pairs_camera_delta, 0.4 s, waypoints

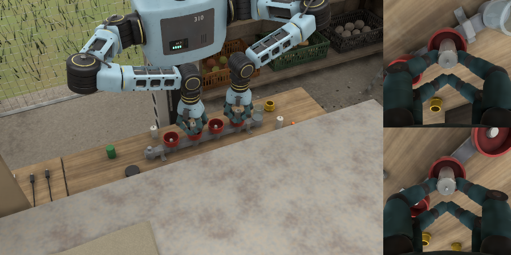R 1 5 1254, 3 71 70, 93 23 -28, 17, tips 18 -17 130, 19 16 130, -19 5 127, -19 -6 126. L 161 -37 1296, 3 71 70, 98 10 -14, 17, tips 18 17 130, 19 -16 131, -19 -4 126, -19 6 127. Base. Camera 1783, -3 -71 -70

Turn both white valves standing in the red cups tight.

R: position x=-12 y=-10 z=+10 rotation rx=+1.9 ry=+41.1 rz=+40.8 grip=-15 thumb thumb_x=+0 thumb_y=+24 thumb_z=-11 index index_x=+0 index_y=-36 index_z=-21 middle middle_x=+0 middle_y=-23 middle_z=-16 ring ring_x=+0 ring_y=+22 ring_z=-14 | L: position x=-15 y=-9 z=+9 rotation rx=+2.0 ry=+41.3 rz=+40.7 grip=-15 thumb thumb_x=+0 thumb_y=-23 thumb_z=-11 index index_x=+0 index_y=+35 index_z=-21 middle middle_x=+0 middle_y=+23 middle_z=-15 ring ring_x=+0 ring_y=-23 ring_z=-16 | base forward=+0 left=+0 turn_left=+0.0
